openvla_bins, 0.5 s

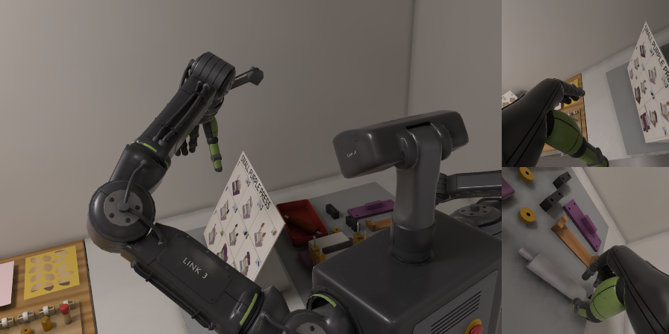R 480 165 1486, 33 77 54, -36 -43 83, 19, tips 15 23 124, 15 71 126, 6 43 75, -10 40 66, -22 39 59. L -98 -21 1051, 8 89 44, 57 33 -76, 96, tips 15 12 123, 21 -106 124, 4 -106 125, -13 -107 122, -28 -104 102. Base. Camera 912, -8 -89 -45

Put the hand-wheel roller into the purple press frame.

130 149 140 128 130 129 25 129 135 127 129 120 127 128 128 127 128 128 127 129 128 127 128 128 128 128 128 128 255 128 128 128 128 128 128 128 128 128 128 128 128 128 128 128 128 128 128
